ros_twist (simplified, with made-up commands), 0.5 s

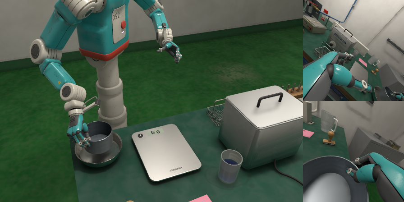R 172 -374 89, 52 -6 -86, 21 -96 19, 0, tips 11 27 81, 14 35 83, 2 32 81, -7 28 80, -18 30 72. L 256 34 220, -3 -100 -4, -99 2 14, 63, tips 10 8 81, 14 -69 82, 3 -70 83, -8 -70 80, -19 -69 68. Camera 579 -795 641, -35 74 -58, 91 42 0

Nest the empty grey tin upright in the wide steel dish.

right_twist: {linear: {x: 0.001, y: -0.002, z: -0.062}, angular: {x: 0.00, y: 0.00, z: 0.00}}
right_gripper: {position: 0.000}
right_thumb: {thumb_x: -0.004, thumb_y: -0.028, thumb_z: 0.026}
right_index: {index_x: 0.003, index_y: 0.021, index_z: 0.018}
right_middle: {middle_x: -0.002, middle_y: 0.010, middle_z: 0.006}
right_ring: {ring_x: 0.000, ring_y: 0.003, ring_z: 0.002}
right_little: {little_x: 0.000, little_y: 0.000, little_z: 0.000}
left_twist: {linear: {x: 0.000, y: 0.000, z: 0.000}, angular: {x: 0.00, y: 0.00, z: 0.00}}
left_gripper: {position: 0.063}
left_thumb: {thumb_x: 0.000, thumb_y: 0.000, thumb_z: 0.000}
left_index: {index_x: 0.000, index_y: 0.000, index_z: 0.000}
left_middle: {middle_x: 0.000, middle_y: 0.000, middle_z: 0.000}
left_ring: {ring_x: 0.000, ring_y: 0.000, ring_z: 0.000}
left_little: {little_x: 0.000, little_y: 0.000, little_z: 0.000}
